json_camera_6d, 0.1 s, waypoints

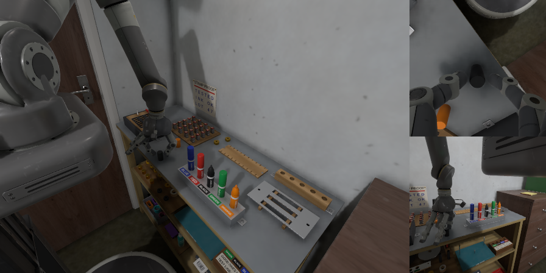R -196 65 870, -6 83 55, -100 -5 -3, 32, tips 0 -29 176, 30 124 157, 0 27 178, -30 125 157. Base. Camera 584, 2 -83 -55
{"arm": {"position": [-0.196, 0.065, 0.870], "rotation": [-0.002, 0.554, -0.832, -0.998, -0.055, -0.034], "gripper": 0.032, "thumb": [0.000, -0.029, 0.176], "index": [0.030, 0.124, 0.157], "middle": [0.000, 0.027, 0.178], "ring": [-0.030, 0.125, 0.157]}, "base": [0.000, 0.000, 0.000]}

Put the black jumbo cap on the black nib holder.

{"arm": {"position": [-0.196, 0.068, 0.872], "rotation": [-0.004, 0.555, -0.832, -0.998, -0.054, -0.031], "gripper": 0.031, "thumb": [0.000, -0.026, 0.176], "index": [0.030, 0.124, 0.158], "middle": [0.000, 0.025, 0.178], "ring": [-0.030, 0.125, 0.157]}, "base": [0.000, 0.000, 0.000]}
